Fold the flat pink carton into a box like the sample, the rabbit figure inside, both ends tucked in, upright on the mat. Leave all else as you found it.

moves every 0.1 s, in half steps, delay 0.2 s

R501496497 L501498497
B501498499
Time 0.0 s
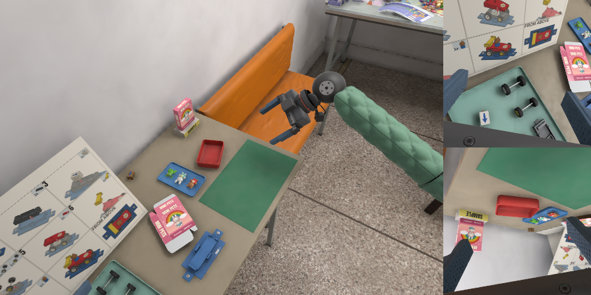C549 R524659407424565499517518403110e649656319 L407648286492568573595483526110e518665205

B503491497
B506482495
B508473493
B511466490
B513459488
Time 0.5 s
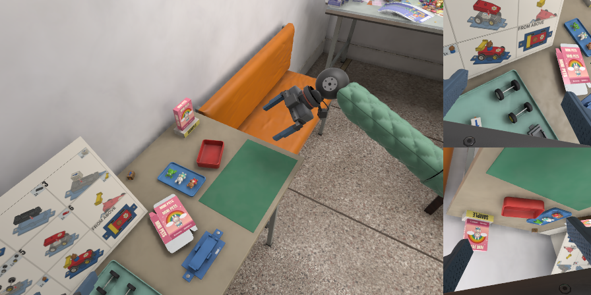C549 R528659412424565500516519403110e652656322 L409648292493568573595483525110e519665210

B515454487
L500496496 B516449485
B516448484
B516448484
B517447485
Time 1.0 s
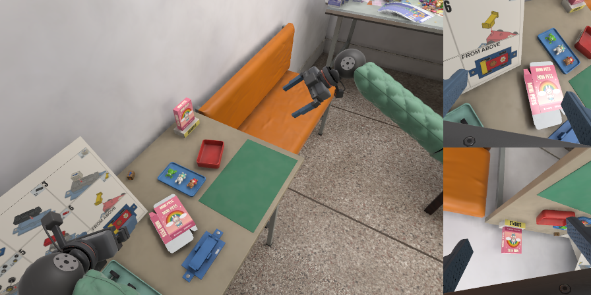C549 R549659439424565504511518402110e667656341 L425648325496568573596483521110e529665235

B516451486
B514455486
B512462488
B510469491
B507478494
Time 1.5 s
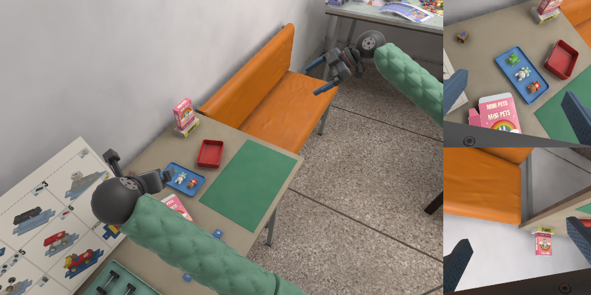C549 R575659469425565508505518402110e689656366 L445648362500568573597483515110e545665268

B505485495
hold
hold
hold
hold
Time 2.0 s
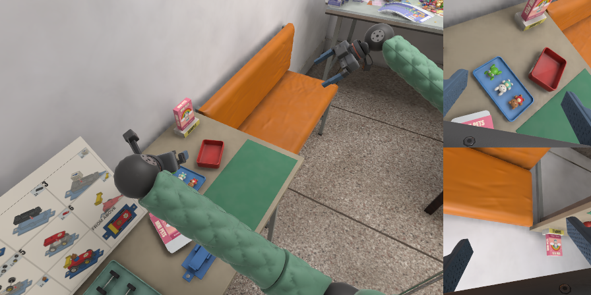C549 R581659475425565509504518402110e694656371 L449648370501568573598483514110e549665276

hold
hold
hold
hold
hold
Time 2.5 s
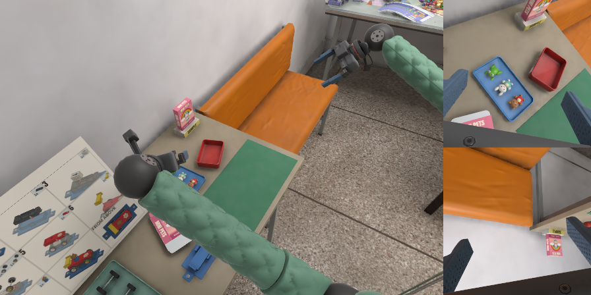C549 R582659475425565509504518402110e694656371 L449648370501568573598483514110e549665276

R495496494502498499500 L500498496501506502500
R489498492504494498500 L501498497501512506500
R481500489510490497500 L501498497501522511500
R472502485513484496500 L501500497501530515500
R463502478515480495500 L500500496502540521500
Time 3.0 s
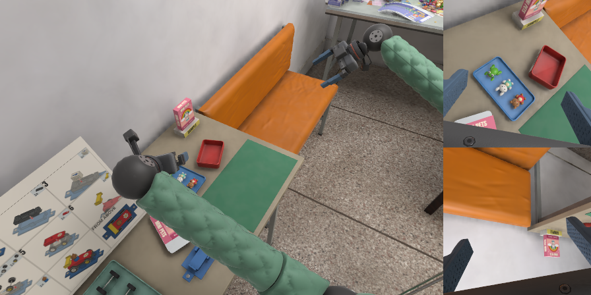C549 R580659474425566508507520402110e694656371 L449648370504568573599486508110e547665275

R459502475517478494500 L502500495503546525500
R456502475519476493500 L501500493506550526500
R456502475520474495500 L504500494506552526500
R456502473518472496500 L501498493509552527500
R457502472518474496500 L501500493510550526500
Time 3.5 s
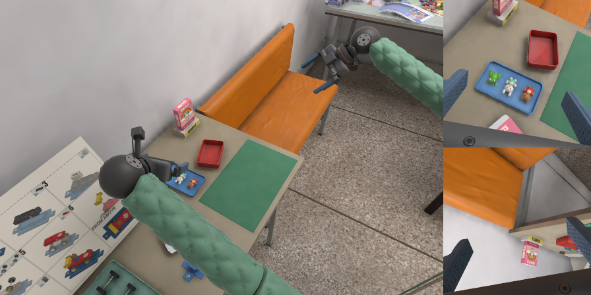C549 R568661468428569504529536411110e691654376 L450649369520569570593510464110e532664264

R456500473519474498500 L503500492510548526500
R455500471519472498500 L503500492511548528500
R457500472519472498500 L500500491513548527500
R457500472519472498500 L500500491515550526500
R457502472517474498500 L501500493517548525500
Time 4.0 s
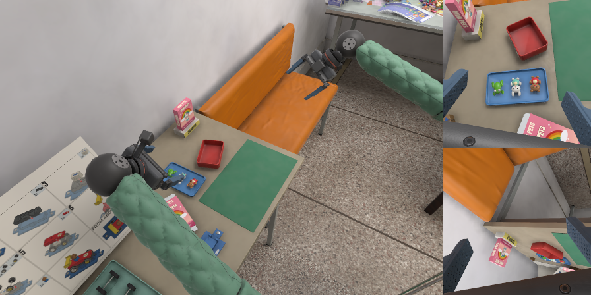C549 R557662462429571498550547427110e688653380 L450650368532569565565534432110e521662257

R457502472517472498500 L500500491518548527500
R457500472517472498500 L502502490518548527500
R457500472518472500493 L502500490518548527500
R457500472518472500500 L502500490519546526500
R459500471518470500489 L500500491519546526500
